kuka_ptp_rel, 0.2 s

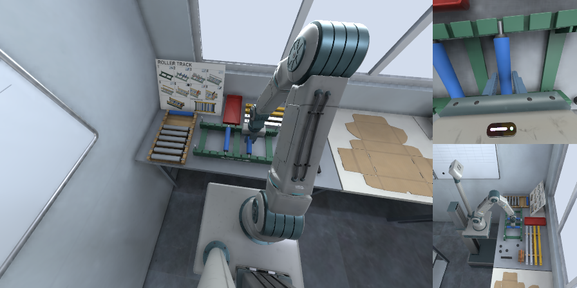R joints -1 31 5 128 -8 21 12, 450 37 53, 0 0 -100, 1 -100 0, 32. Torso joints 555. Base. Camera -8 160 731, 52 7 -85, 14 -99 0

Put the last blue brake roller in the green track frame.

PTP_REL {A1 0.99, A2 -4.70, A3 1.24, A4 -0.28, A5 1.04, A6 5.00, A7 -0.86}
